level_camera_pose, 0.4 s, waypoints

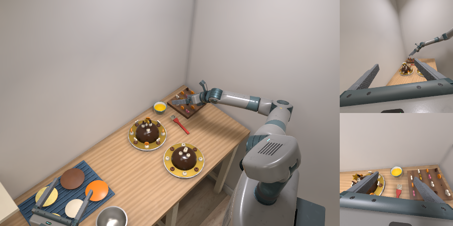R 130 1267 1226, -66 60 44, 70 29 65, 128. L -312 1005 502, 27 7 96, 96 8 -28, 128. Base. Camera 2342, 3 75 66, 100 -5 0
R533817557434560544570529565128 L422751375527507596596508472128 B500500500

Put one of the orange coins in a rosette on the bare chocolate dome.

R548827563444565552569500572128
